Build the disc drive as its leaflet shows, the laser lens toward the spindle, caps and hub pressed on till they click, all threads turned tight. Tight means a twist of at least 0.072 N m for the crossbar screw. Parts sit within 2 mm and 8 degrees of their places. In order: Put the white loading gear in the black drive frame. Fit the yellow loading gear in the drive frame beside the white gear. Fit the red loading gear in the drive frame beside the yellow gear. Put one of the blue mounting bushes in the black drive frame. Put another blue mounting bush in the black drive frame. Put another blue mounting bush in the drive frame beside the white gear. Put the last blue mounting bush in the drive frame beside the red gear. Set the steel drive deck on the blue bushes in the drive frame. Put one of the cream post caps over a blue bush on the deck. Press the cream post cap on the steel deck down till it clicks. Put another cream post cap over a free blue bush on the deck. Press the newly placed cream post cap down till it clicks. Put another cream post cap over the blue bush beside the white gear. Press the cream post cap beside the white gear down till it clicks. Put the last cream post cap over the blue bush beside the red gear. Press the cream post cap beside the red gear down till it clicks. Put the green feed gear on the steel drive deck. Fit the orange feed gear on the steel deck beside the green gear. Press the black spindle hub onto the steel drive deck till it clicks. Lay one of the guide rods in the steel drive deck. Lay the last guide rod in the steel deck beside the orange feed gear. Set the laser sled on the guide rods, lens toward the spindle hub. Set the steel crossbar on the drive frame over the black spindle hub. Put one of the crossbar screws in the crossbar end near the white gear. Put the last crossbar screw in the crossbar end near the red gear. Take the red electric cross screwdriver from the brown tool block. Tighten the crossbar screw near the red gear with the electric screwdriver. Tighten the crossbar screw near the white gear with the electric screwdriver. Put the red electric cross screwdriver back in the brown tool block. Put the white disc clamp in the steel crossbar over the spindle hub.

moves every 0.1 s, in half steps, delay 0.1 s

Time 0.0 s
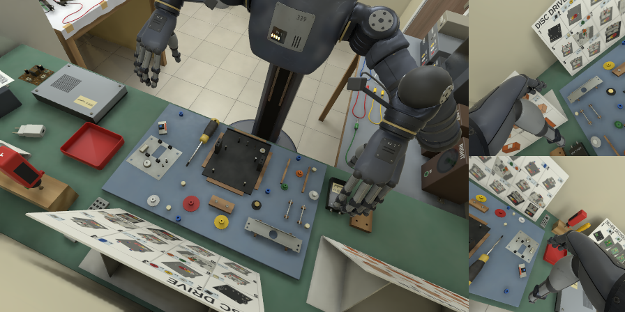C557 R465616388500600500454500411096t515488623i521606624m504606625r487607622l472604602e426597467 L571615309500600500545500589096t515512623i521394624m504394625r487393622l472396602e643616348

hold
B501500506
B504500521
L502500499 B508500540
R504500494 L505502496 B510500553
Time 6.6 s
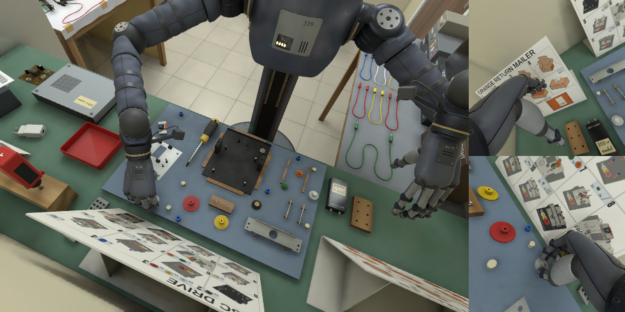C557 R459670319501600495513495401012t515532624i524561625m506557625r490540566l479539560e434619422 L600615308500600500527500596096t515512623i521394624m504394625r487393622l472396602e662616361

Rt500507498i500496499m500500499r500500499l500500499
Rt501511497i499494498m500498498r500500497l501500497
Rt501512497i499494499m499495498
R500498500t500510497i499497499m500495498r500500497l501501497
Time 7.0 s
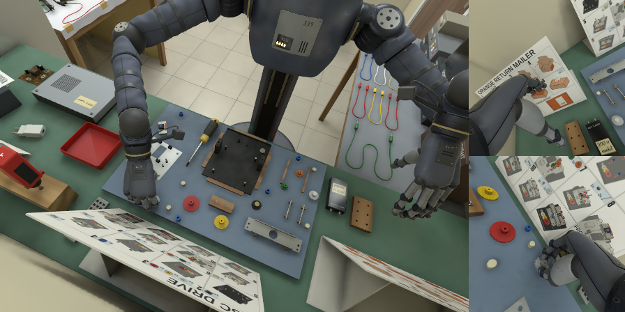C557 R459670319501600495513495401009t516534624i524557624m506558625r490540564l479539558e434619422 L600615308500600500527500596096t515512623i521394624m504394625r487393622l472396602e662616361

R500492500t500509497r500500497l501500497
R500482500t500508498
R504464501i500497499m500497499r500500497l500500498
R512448508t500505499r500500497l500500498
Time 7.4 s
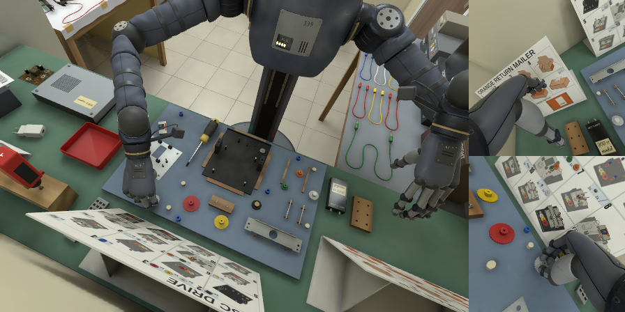C557 R459668319501600495513495401005t516537623i523557625m506556624r490540561l479539555e433619422 L600615308500600500527500596096t515512623i521394624m504394625r487393622l472396602e662616361

R535448526l500500498
R561458543r500501497l500501498e489482514
R579474552e490488514
R584490557
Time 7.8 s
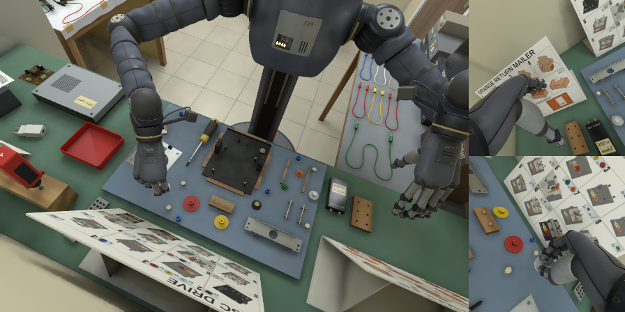C557 R469657325501600494513494401005t515536624i524557624m506556625r490540558l479540552e431615424 L600615308500600500527500596096t515512623i521394624m504394625r487393622l472396602e662616361

R584500557r500501499l500501499
R584502557r500502499
R586500557
R586500557
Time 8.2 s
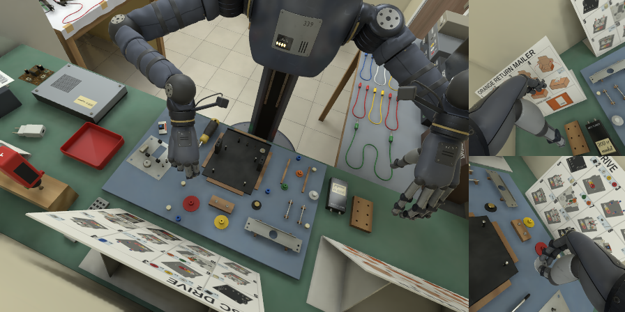C557 R488657338501600494513494401005t515536624i524557624m506556625r490542556l478541551e431616426 L600615308500600500527500596096t515512623i521394624m504394625r487393622l472396602e662616361

R586500557
R584500557
R584500557e526520465
R586500557e532522455
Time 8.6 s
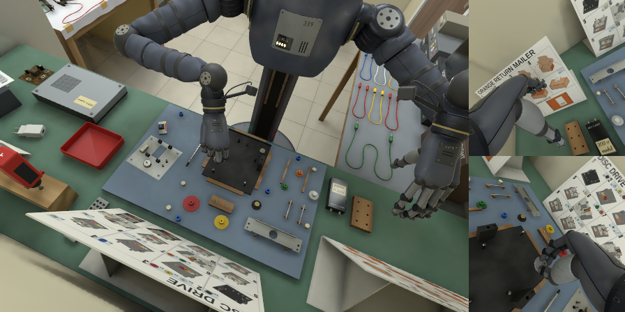C557 R507657350501600495513494401005t515536624i524557624m506556625r490543556l478541551e434621421 L600615308500600500527500596096t515512623i521394624m504394625r487393622l472396602e662616361

R586502557500500500500e541526449
R584504557
R580508554
R573516549
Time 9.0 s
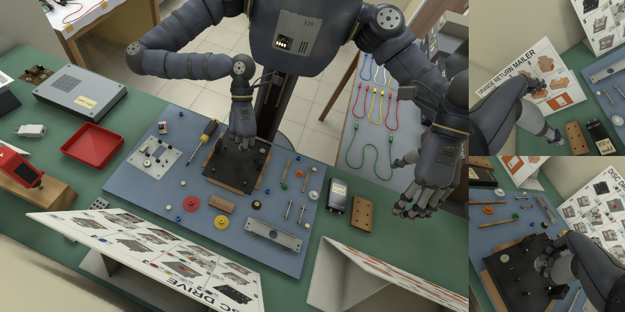C557 R526658362501600494512494401005t515536624i524557624m506556625r490543556l478541551e443627411 L600615308500600500527500596096t515512623i521394624m504394625r487393622l472396602e662616361

R549528533
R523532516
R505522505
Rt501505499r499500500
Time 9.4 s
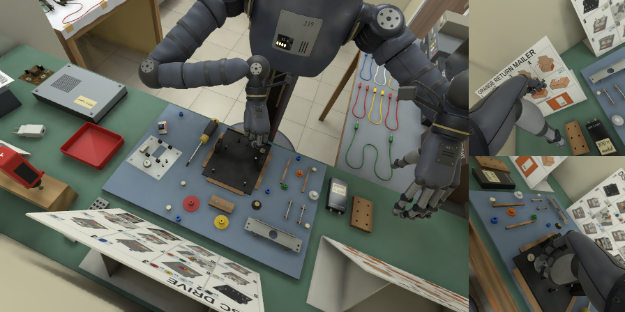C557 R535663368501600495512494401005t515536624i524557624m506556625r490543556l478541551e452634405 L600615308500600500527500596096t515512623i521394624m504394625r487393622l472396602e662616361

hold
R500500500
R500500500502500500500
R500504498508500500500t501504499i499498500r500500501l500500501
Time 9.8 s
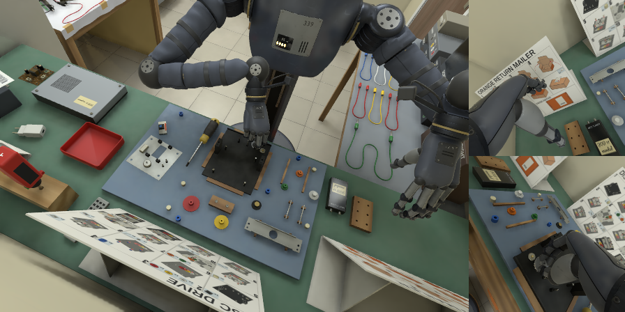C557 R535664368501600495513495401005t516536624i524557624m506556625r490542556l478541551e452634406 L600615308500600500527500596096t515512623i521394624m504394625r487393622l472396602e662616361

R497506496512500500500r500500502l501500502
R499506496508500500500m500498500
R500508498t500504499
R500510502
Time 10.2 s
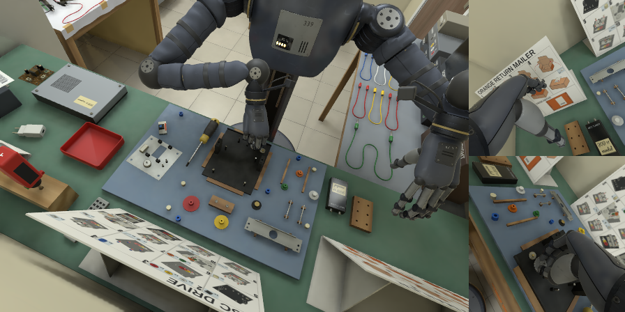C557 R534665368501600501513501401006t517536624i523557625m506556625r490542558l479541553e452634405 L600615308500600500527500596096t515512623i521394624m504394625r487393622l472396602e662616361

R500510502
R500510500
R500510500
R500508500e498498500
